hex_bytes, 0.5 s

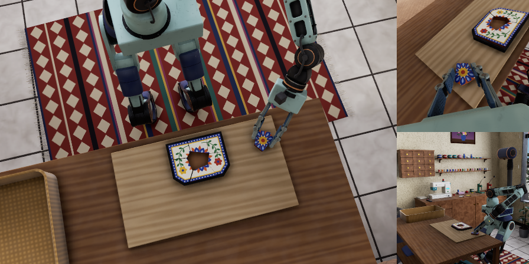R 215 1017 233, -32 70 -64, -90 -1 44, 48. Camera 1062, 1 97 24, 100 -1 0

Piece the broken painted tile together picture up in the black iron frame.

99B83C7459147FA708BFB
